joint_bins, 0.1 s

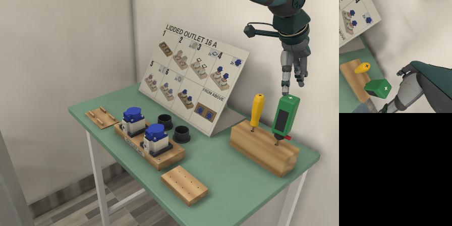R joints 91 72 42 36 -30, 38 -758 257, -30 6 -95, 37 -91 -17, 69, tips 15 -10 123, 15 104 124, 7 43 74. Torso joints 838. Base. Camera -430 -175 608, 76 -37 -54, -44 -90 1

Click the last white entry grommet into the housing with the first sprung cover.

128 128 128 128 128 188 128 129 128 128 127 129 128 128 128 128 128 128 128
